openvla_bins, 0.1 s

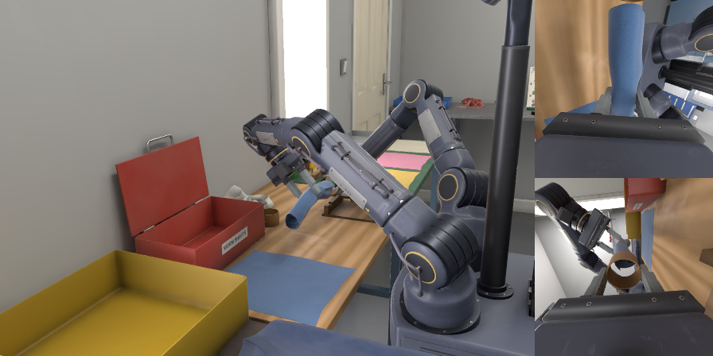R 197 14 1475, -46 26 -85, 4 96 28, 58. L 113 46 1326, 61 79 -8, 65 -55 -52, 39. Camera 560, -4 -96 -28

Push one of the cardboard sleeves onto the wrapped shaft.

127 129 125 128 128 128 131 128 128 128 128 128 128 69
